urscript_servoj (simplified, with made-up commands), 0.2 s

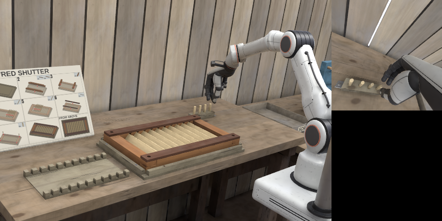R joints 19 38 75 -9 35 -8, 800 -232 99, -1 1 -100, 94 -34 -1, 19, tips 22 46 176, 34 87 178, 9 87 178, -14 57 94, -31 56 84. Torso joints 465. Base. Camera -585 1319 725, 70 -63 -33, -64 -76 11
servoj([0.3322, 0.6676, 1.3092, -0.1609, 0.6128, -0.1363])
rq_move(219)
set_thumb([0.022, 0.046, 0.176])
set_index([0.034, 0.087, 0.178])
set_middle([0.009, 0.087, 0.178])
set_ring([-0.014, 0.057, 0.094])
set_little([-0.031, 0.056, 0.084])
set_torso([0.465])
set_base([0.000, 0.000, 0.0000])

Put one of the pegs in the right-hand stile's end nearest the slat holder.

servoj([0.3371, 0.6730, 1.3047, -0.1617, 0.6037, -0.1364])
rq_move(218)
set_index([0.033, 0.087, 0.178])
set_little([-0.030, 0.056, 0.084])
